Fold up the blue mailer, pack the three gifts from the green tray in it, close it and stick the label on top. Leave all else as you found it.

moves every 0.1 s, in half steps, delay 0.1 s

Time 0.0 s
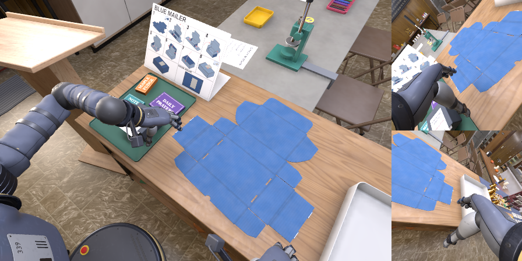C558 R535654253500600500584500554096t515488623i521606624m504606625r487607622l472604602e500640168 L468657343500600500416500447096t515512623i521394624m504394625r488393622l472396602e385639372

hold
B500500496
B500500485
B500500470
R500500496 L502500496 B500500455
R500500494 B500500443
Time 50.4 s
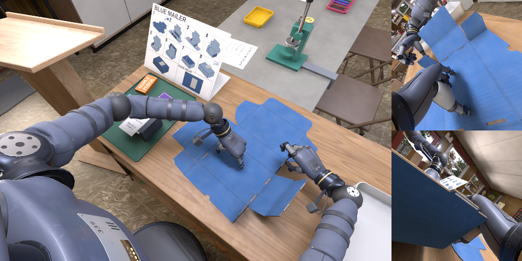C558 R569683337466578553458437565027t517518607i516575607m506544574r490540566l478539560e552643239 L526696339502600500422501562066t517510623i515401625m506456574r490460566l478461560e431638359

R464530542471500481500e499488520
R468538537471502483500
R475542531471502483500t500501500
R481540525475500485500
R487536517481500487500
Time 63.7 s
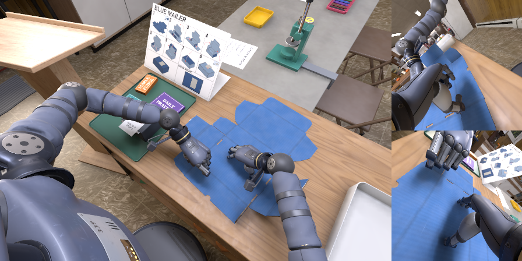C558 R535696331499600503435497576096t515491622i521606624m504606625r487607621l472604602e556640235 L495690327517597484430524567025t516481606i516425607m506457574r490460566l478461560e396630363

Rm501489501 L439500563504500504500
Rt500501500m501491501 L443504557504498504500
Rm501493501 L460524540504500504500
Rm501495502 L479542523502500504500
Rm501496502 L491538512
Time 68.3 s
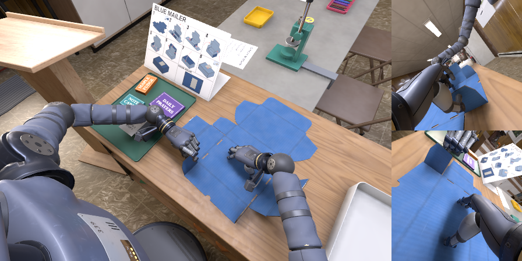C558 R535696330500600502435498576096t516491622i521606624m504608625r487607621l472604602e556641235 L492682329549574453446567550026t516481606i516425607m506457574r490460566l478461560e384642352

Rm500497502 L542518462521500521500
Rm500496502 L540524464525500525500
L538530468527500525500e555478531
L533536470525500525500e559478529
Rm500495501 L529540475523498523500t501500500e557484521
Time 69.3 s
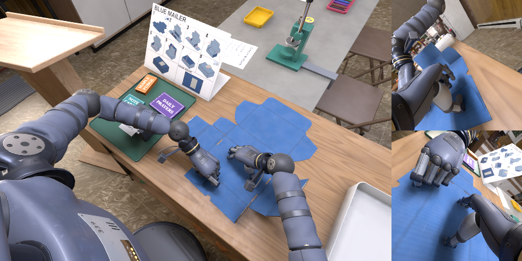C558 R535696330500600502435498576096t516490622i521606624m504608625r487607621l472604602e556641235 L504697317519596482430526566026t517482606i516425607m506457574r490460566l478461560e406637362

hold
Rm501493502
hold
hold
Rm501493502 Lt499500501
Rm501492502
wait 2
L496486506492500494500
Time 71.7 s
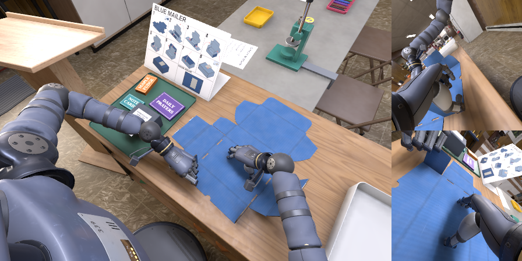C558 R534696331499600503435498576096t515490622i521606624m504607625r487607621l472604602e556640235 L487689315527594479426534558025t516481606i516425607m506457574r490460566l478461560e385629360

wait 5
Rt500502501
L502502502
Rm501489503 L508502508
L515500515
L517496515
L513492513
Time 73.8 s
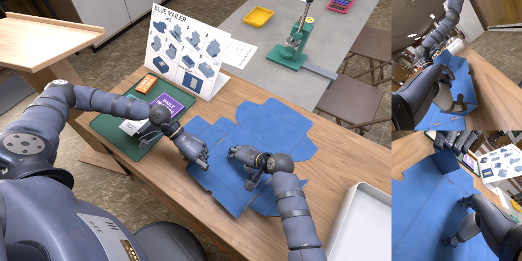C558 R535696331499600503435498576096t515491622i521606624m504606625r487607621l472604602e556641235 L497679326527594479426534558026t519482606i516425607m506457574r490460566l478461560e392628363

L531498529t494500500
Rt501501500 L527502527t494500500e524502505
Rm502491502 L519504519
Lt495500500
Lt496501500
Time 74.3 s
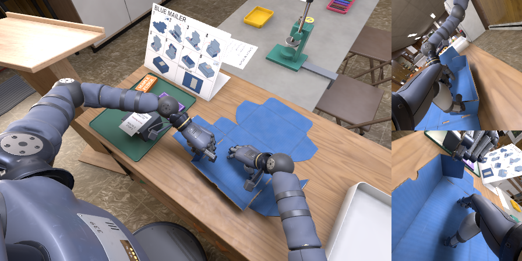C558 R535696331499600503435497576096t515491622i521606624m504606625r487607621l472604602e556641235 L502677332527594479426534558025t515481606i516425607m506457574r490460566l478461560e396628364

hold
Rm502491502 Lt498501500
hold
Rm502492502 L494506496
L479506479t499501500
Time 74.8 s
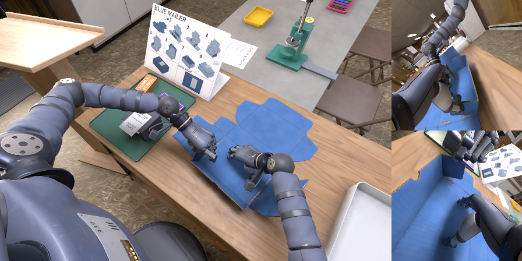C558 R535696331499600503435497576096t516491622i521606624m504606625r487607621l472604602e556641235 L502677331527594479426534558025t514481606i516425607m506457574r490460566l478461560e395628364

L468504466
L466502464t500502500
L465490480498502498500
L461470512492502492500t501501500
L466464546490500490500t502499500
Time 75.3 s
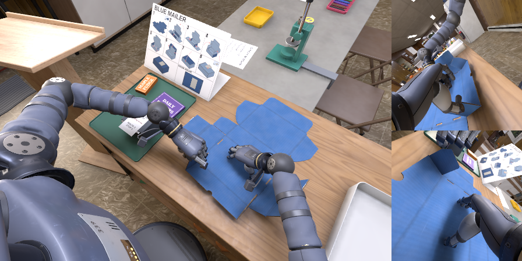C558 R535696331499600503435497576096t516491622i521606624m504606625r487607621l472604602e556641235 L494676325528593478427536558027t514483606i516425607m506457574r490460566l478461560e389626363

L474474577
L484490593
L489506596502500504500e500490504
Rm501492502 L492520592504500506500e510494506
L492532590506502508500
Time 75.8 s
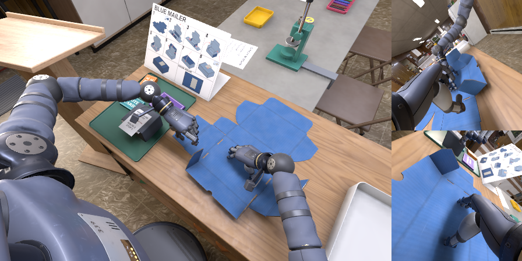C558 R535696331499600503435497576096t516491622i521606624m504606625r487607621l472604602e556641235 L487673348530592476428538557026t516482606i516425607m506457574r490460566l478461560e382621362

L492542588508500510500
L492546586510500510500
L492546586510500510500
L492546584510500510500
L493552570509504512500
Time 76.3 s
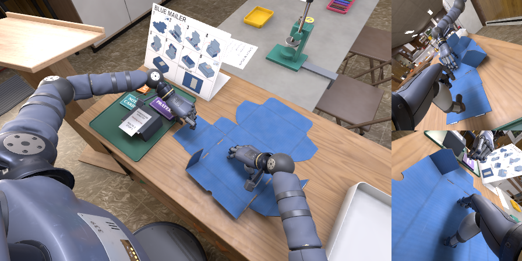C558 R535696331499600503435497576096t516491622i521606624m504606625r487607621l472604602e556641235 L483684371522596483425528560026t516482606i516425607m506457574r490460566l478461560e389625364

L494564542511510513500
Rm501493502 L497560520512510511500
L498540508508508508500
L500518504
Rt501501500
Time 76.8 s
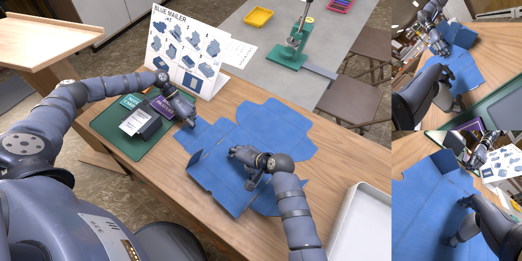C558 R535696331499600503435497576096t516491622i521606624m504606625r487607621l472604602e556641235 L482696378513598488427518566026t516482606i516425607m506457574r490460566l478461560e397629364

hold
Rm501493501
hold
hold
hold
Rm501493502
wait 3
L504514502e508500502
L508526504500502500500
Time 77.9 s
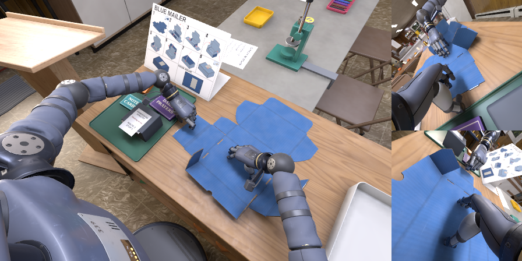C558 R535696331499600503435498576096t516491622i521606624m504606625r487607621l472604602e556641235 L482696378513598488427518566026t516482606i516425607m506457574r490460566l478461560e397629364

L508524504
L502522502
L502512500
L506504494t500503501
L508504492t500503501
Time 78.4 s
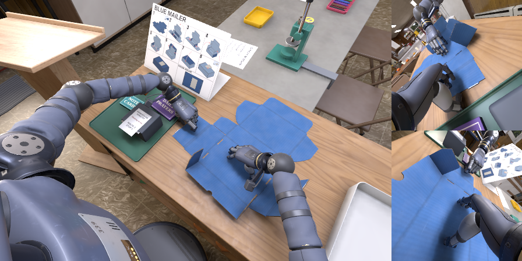C558 R535696331500600503435498576096t516491622i521606624m504607625r487607621l472604602e556641235 L483700378513599488428517567024t516479606i516425607m506457574r490460566l478461560e400630364

L508504492t500502501
hold
L502504498
L502500498496500498500
L502498500492500494500
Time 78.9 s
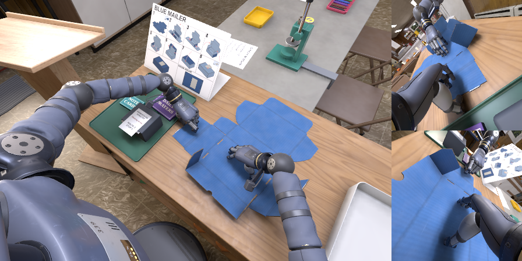C558 R535696331500600503435498576096t516491622i521606624m504606625r487607621l472604602e556641235 L484700376513598488428517567027t516483607i516425607m506457574r490460566l478461560e400631364

L500494502489500487500
L500490502485500485500t500499499
L500482502481500481500
Rm501493503 L500480502479500477500
L502476500475500475500t501498499
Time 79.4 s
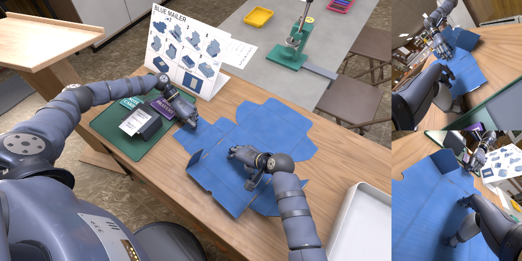C558 R535696331499600503435498576096t516491622i521606624m504606625r487607621l472604602e556641235 L485697376524595478431533564027t516483607i516425607m506457574r490460566l478461560e399633363

L504474498473500475500
Rm501493502 L506470494473502473500
L510468490473502473500t501498499
L517468485473500475500t501498499
Rm500496501 L519470483477500477500e517532481
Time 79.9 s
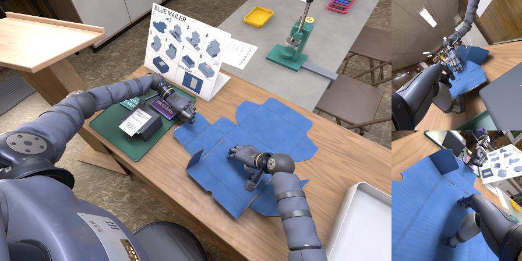C558 R535696331499600503435497576096t516492622i521606624m504604626r487607621l472604602e556641234 L486687375547577457444564552026t517482606i516425607m506457574r490460566l478461560e402639360

L525474477483502483500e513532479
Rm500497501 L527482473488502489500e509528482
L529492473e507522484
Rm501498501 L529504473t500501501e509518486
L531502471500500502500t500503502
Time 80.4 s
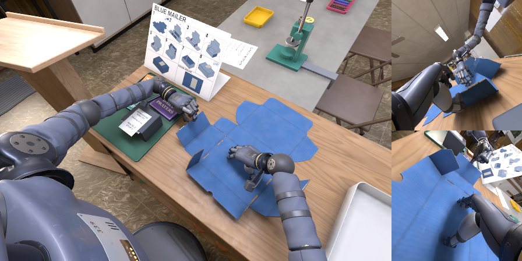C558 R535696331499600503435497576096t516492622i521606624m504604626r487607621l472604602e556641235 L490680371556566449452575545022t517478605i516425607m506457574r490460566l478461560e403644356

Rm501498501 L531492471502500504500t500506502
L529474473504500506500t499506502
Rm501499501 L527460477508500508500
L533456470511500513500t498501501
L542456462513500515500
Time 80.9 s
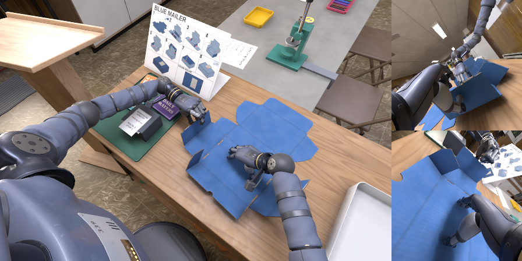C558 R535696331499600503435498576096t516492622i521606624m504605625r487607621l472604602e556641235 L498674363551571452448570549028t517484607i516425607m506457574r490460566l478461560e401643357

Rm501499501 L548462454515500517500t499499500
Rm500500501 L552472450517500517500
L550482452517500517500t499498499e521478517
L544490460513500515500e525480515
Rt500499500 L529496475508500508500t500498499
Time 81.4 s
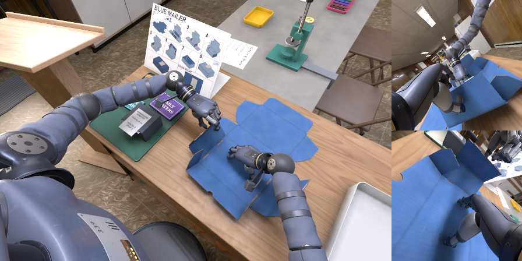C558 R535696330499600503435498576096t516492622i521606624m504605625r487607621l472604602e556641235 L510667352539584463439554558027t516483607i516425607m506457574r490460566l478461560e406637361

Rm501500501 L515500487504500504500
Rt500499500m501501501 L506502496
Lt501499499
hold
hold
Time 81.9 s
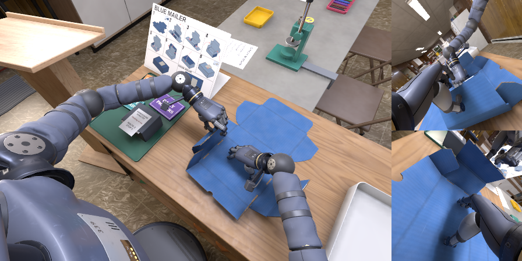C558 R535696330499600503435498576096t516492622i521606624m504605625r487607621l472604602e556641235 L513666349537587466437550559025t516481606i516425607m506457574r490460566l478461560e407637361

Rm500502501 Lt502500500
hold
Rt499500500 Lt502501500
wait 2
Rm500502500 L485502519
L458504544502498502500t500501500
Rm500502500 L441514563t500501501
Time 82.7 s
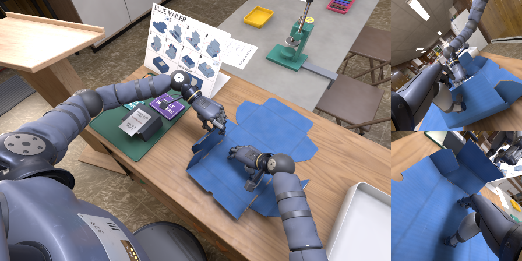C558 R535696330499600503435498576096t516493623i521606624m504606625r487607621l472604602e556641235 L510666351536587466437550559025t518481606i516425607m506457574r490460566l478461560e406637361

L437526567
Rm501503501 L456532576502494504500e482490503
L490528590506486506500e508486508
L521520597508480508500t499500500
L544518590509482512500t498499500
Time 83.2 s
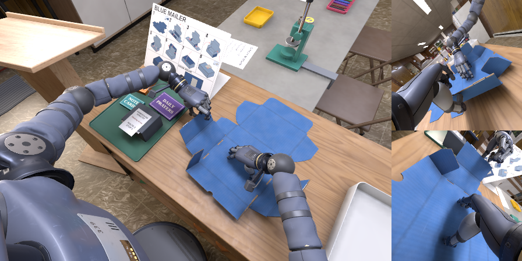C558 R535696330500600503435498576096t516493623i521606624m504606625r487607621l472604602e556641235 L500672372536589471431546556026t518482607i516425607m506457574r490460566l478461560e400634362

L560520581511484517500
L571520569513488519500
L568536545513490519500
L555560515513494517500
Rm500503500 L539580490511496517500
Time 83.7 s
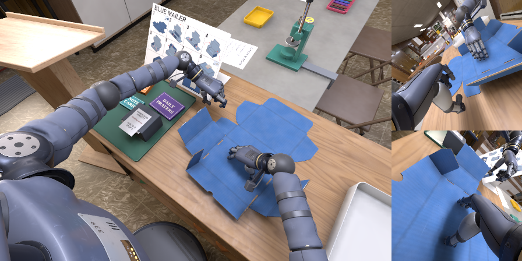C558 R535696330499600503435498576096t516493623i521606624m504606625r487607621l472604602e556640235 L515682389524596485418528551025t516481607i516425607m506457574r490460566l478461560e426632364

L529586479511496517500e535516484
L519570481509496512500e523512489
L513540489
L506518496502500502500
Rm500503500
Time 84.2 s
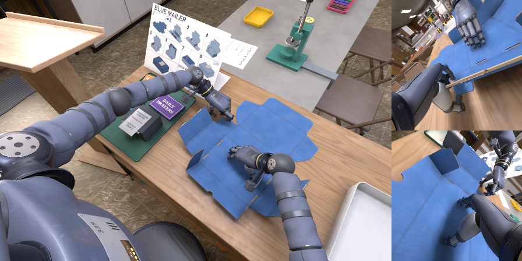C558 R535696330500600502435498576096t516493623i521606624m504606625r487607621l472604602e556640235 L519696385515598491415518550025t516481607i516425607m506457574r490460566l478461560e432634361

hold
hold
hold
hold
Rm500504501
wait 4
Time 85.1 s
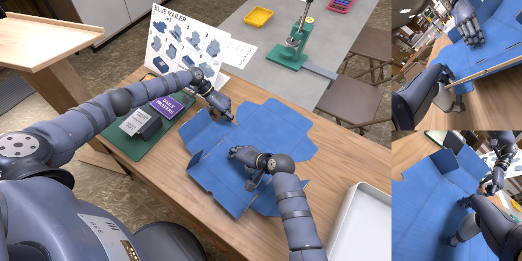C558 R535696330499600503435498576096t516493623i521606624m504606626r487607621l472604602e556640235 L519696385515598491415517550025t516481607i516425607m506457574r490460566l478461560e432634361

L502516502
L502528500
L502526498
Rm501504500 L504514500
L506506498
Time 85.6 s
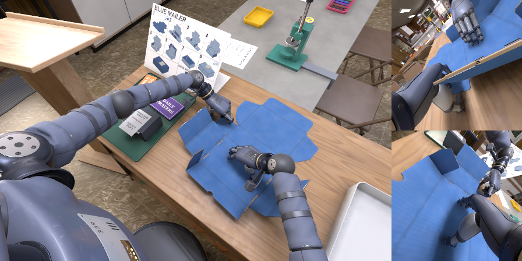C558 R535696330499600503435498576096t516493623i521606624m504606626r487607621l472604602e556640235 L520700385515598491415518550025t516481607i516425607m506457574r490460566l478461560e434636360

L510506494
Rt500499500 L510506492
Rm500504499 L508506492
L506504496
Lt501500500
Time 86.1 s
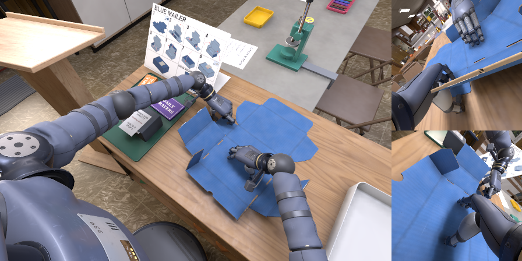C558 R535696330500600502435498576096t516492623i521606624m504607625r487607621l472604602e556640235 L521700384515599491415517550026t516482607i516425607m506457574r490460566l478461560e434636359

L504500498498500496500
L504498498494500492500
Rm501502501 L502494500491500488500
L502488500489500481500
Rm500500501 L500484500485500477500
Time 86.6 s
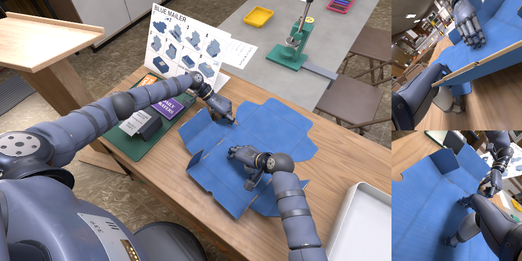C558 R535696330500600502435499576096t516492622i521606624m504609624r487607621l472604602e556640235 L521698384522597487417525550027t516483607i516425607m506457574r490460566l478461560e434637359

Rm500499501 L500478498483500473500t501498499
L502476498481500469500
Rm500498502 L504472496480500467500
L506470492478500467500t501498499
Rm500497502 L511468488478500467500
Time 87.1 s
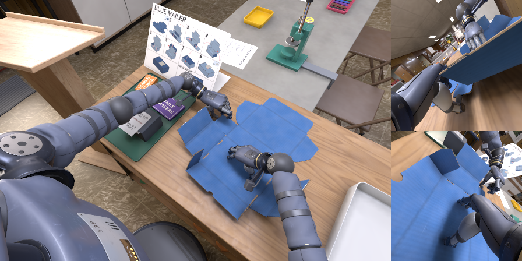C558 R535696330500600502435498576096t516492622i521606624m504609625r487607621l472604602e556640235 L522690383548583472429556542026t516482606i516425607m506457574r490460566l478461560e432641356

L515470485479502469500t501498499
Rm500497501 L519472481481502471500
Rm500496501 L523474477485500477500
L525482475489500483500
L529492475t502502501
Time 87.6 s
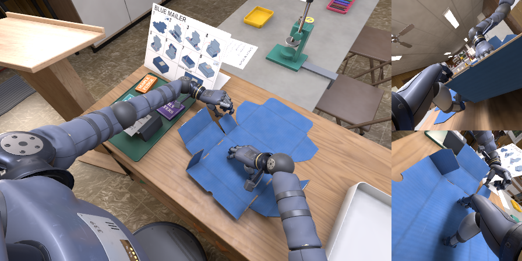C558 R535696330500600502435498576096t516491622i521606624m504608625r487607621l472604602e556640235 L525682379565566462443575534023t516479605i516425607m506457574r490460566l478461560e434644354

Rm501495502 L533502476500500502500e502504496
L539510470507500514500t500505502
Rm501494502 L544508464513500521500t500504501
L544508462517500525500t499502501
L542514462517500527500t499501501
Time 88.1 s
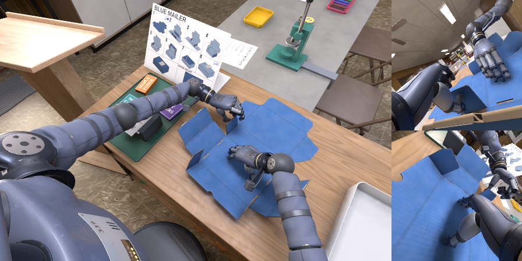C558 R535696330500600502435498576096t516491622i521606624m504608625r487607621l472604602e556641235 L535682371556576466435565539027t518483607i516425607m506457574r490460566l478461560e435644354

Rm500493502 L542522462519498529500
L540530466519498531500t499500500
Rm500492502 L535538470519500531500
L531540473517500527500
L523540479515500525500
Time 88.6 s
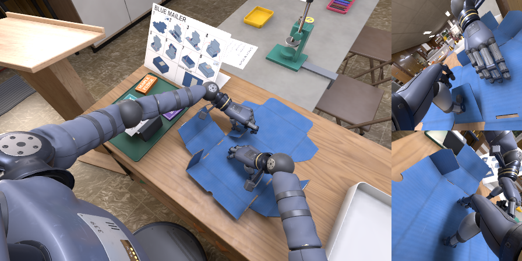C558 R535696330499600502435498576096t516491622i521606624m504608625r487607621l472604602e556641235 L544691363533592480421538547027t516483607i516425607m506457574r490460566l478461560e442641354

Rm501492502 L517536487513500521500t500499500
Rm501491502 L510528494509500512500
L506520496506500506500
L504512498t500499500
Rm501490502 Le504494502
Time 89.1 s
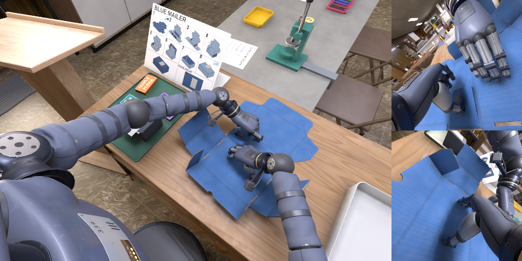C558 R535696331500600503435498576096t516491622i521606624m504608625r487607621l472604602e556641235 L546697361523597487417526550026t516482606i516425607m506457574r490460566l478461560e446639352

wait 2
Rm501490502
hold
Rm501489502
hold
L502506500498500500500
L500502500
Rm501488502 L496484506494500494500
L489462514491500486500
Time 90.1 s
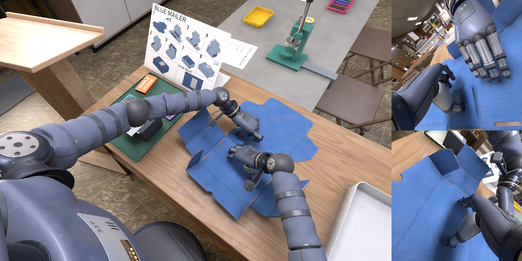C558 R535696331499600503435498576096t516491622i521606624m504608625r487607621l472604602e556641235 L546696361522597487417526550025t516481606i516425607m506457574r490460566l478461560e447638353

L475446527485500477500t500501500
L464444536481500471500
L456458544481500471500
Rm501487502 L456470546485502477500
L468478535498506496500
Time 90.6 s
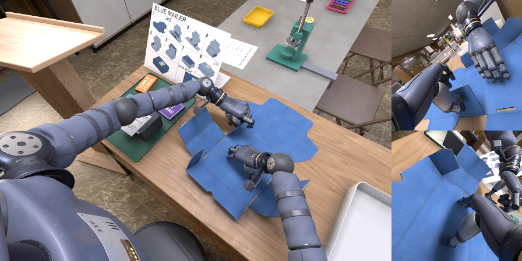C558 R534696331499600503435498576096t516490622i521606624m504607625r487607621l472604602e556641235 L537683369544586474427551544026t516482606i516425607m506457574r490460566l478461560e434641356

Rt499502500 L485480519509510514500
L493478512517514525500
L493482512519514527500
L493484512519514525500
L491486512519516525500e525454513
